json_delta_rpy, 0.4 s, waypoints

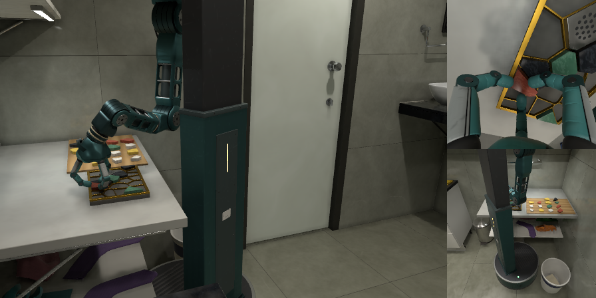R 68 346 25, 3 -2 -100, -60 -80 0, 30, tips 0 -23 136, 18 11 136, -22 13 137. Base. Camera -887 925 470, 59 -75 -29, -78 -62 1

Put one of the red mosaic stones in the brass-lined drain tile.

{"arm": {"position": {"x": 0.0, "y": 0.0, "z": 1.9}, "grip": 0.25, "thumb": {"thumb_x": 0.0, "thumb_y": -2.8, "thumb_z": 0.0}, "index": {"index_x": 4.3, "index_y": 2.7, "index_z": -0.1}, "middle": {"middle_x": -2.7, "middle_y": 1.6, "middle_z": 0.0}}, "base": {"forward": 0.1, "left": -0.1, "turn_left": 0.0}}
